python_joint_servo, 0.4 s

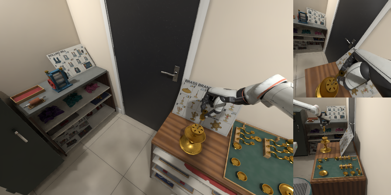R joints -5 -3 114 27 56 -71, 540 179 1103, -9 16 -98, 75 66 4, 3, tips 21 49 176, 22 83 177, 10 64 89, -15 60 80, -31 60 72. Torso joints 517. Base. Camera 12 201 1591, 63 40 -67, 53 -85 0
arm.servo_j([-0.079, -0.052, 1.994, 0.466, 0.980, -1.243])
arm.gripper.move(0.003)
arm.move_thumb(0.021, 0.049, 0.176)
arm.move_index(0.022, 0.083, 0.177)
arm.move_middle(0.010, 0.064, 0.089)
arm.move_ring(-0.015, 0.060, 0.080)
arm.move_little(-0.031, 0.060, 0.072)
torso.move(0.517)
base.move(0.000, 0.000, 0.000)

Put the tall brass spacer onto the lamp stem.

arm.servo_j([-0.079, -0.025, 2.049, 0.541, 0.908, -1.299])
arm.gripper.move(0.000)
arm.move_thumb(0.023, 0.062, 0.172)
arm.move_index(0.024, 0.071, 0.173)
